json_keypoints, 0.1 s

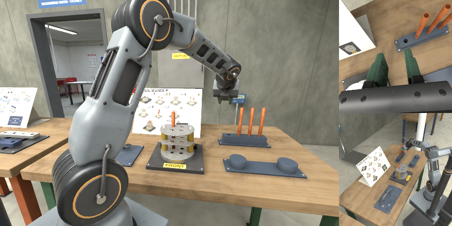R 630 -134 254, 69 10 -72, 15 -99 0, 32. Base. Camera -77 -261 392, 83 49 -28, 50 -86 -1
{"arm": {"points": [547.8, -145.8, 340.1, 626.7, -108.0, 253.9, 634.3, -159.6, 254.0]}, "base": [0.0, 0.0, 0.000]}

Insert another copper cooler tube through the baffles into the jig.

{"arm": {"points": [589.7, -174.1, 330.4, 671.7, -142.2, 244.7, 675.5, -194.2, 244.8]}}
